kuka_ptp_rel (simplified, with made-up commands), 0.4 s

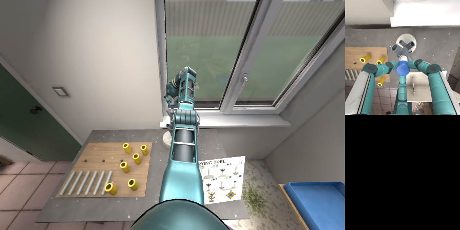R joints -1 75 38 41 -91 122, 710 98 407, 5 9 -100, -37 -92 -10, 25, tips 0 -21 152, 19 11 152, -17 10 152. Torso joints 777. Base. Head 8 43. Camera 112 11 877, 72 10 -68, 14 -99 0

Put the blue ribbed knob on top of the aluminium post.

PTP_REL {A1 0.03, A2 -0.36, A3 -0.30, A4 -0.03, A5 0.39, A6 -0.51}
GRIP(10.3)
SET_middle({middle_x 0.0, middle_y 0.0, middle_z -0.9})
